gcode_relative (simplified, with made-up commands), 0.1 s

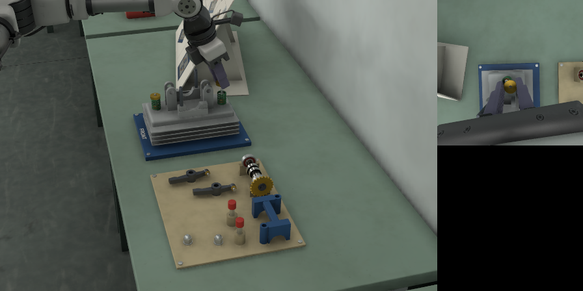R 845 118 989, 34 -6 -94, -16 -99 0, 23. Base. Camera 82 -1001 1695, 47 69 -55, 83 -56 -1

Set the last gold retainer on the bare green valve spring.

G91 G1 X1.0 Y1.3 Z-1.6 A0.0 B0.0 C0.0 S0.0
